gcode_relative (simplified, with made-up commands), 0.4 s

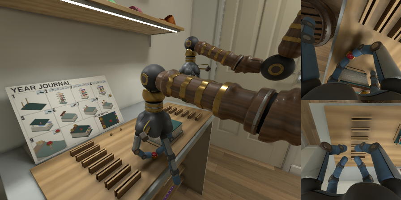R 589 -325 958, -1 0 -100, 71 71 0, 38, tips 0 -29 179, 29 0 179, 1 28 179, -28 0 178. L 499 165 825, 0 0 -100, 38 92 0, 18, tips 0 18 163, 127 0 171, 1 -19 163, -123 0 173. Base. Camera 249 504 1168, 59 -75 -30, -79 -61 -1

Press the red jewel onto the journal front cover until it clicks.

T1 G91 G1 X0.0 Y0.0 Z0.0 A0.0 B0.0 C0.0 S37.8
T2 G91 G1 X0.4 Y-0.8 Z46.7 A0.0 B0.0 C0.0 S3.3
T2 M100 (index) -4.2 0.0 2.6
T2 M100 (ring) 2.5 0.0 1.1
